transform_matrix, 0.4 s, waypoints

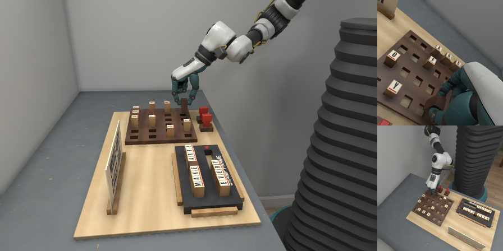R 363 -497 86, 0 0 -100, 71 -70 0, 6, tips 15 31 124, 15 62 125, 7 44 67, -10 40 60, -21 40 54. Base. Camera 968 -13 387, -71 -54 -45, -62 79 3
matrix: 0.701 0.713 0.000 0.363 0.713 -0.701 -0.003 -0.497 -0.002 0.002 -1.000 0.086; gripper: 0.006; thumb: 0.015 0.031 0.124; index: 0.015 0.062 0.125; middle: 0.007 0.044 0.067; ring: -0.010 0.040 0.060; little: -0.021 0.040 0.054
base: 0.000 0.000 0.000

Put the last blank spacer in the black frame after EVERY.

matrix: 0.701 0.713 -0.002 0.395 0.713 -0.701 -0.001 -0.454 -0.002 0.000 -1.000 0.107; gripper: 0.000; thumb: 0.016 0.041 0.121; index: 0.017 0.053 0.122; middle: 0.007 0.045 0.063; ring: -0.010 0.042 0.057; little: -0.021 0.041 0.052
base: 0.000 0.000 0.001
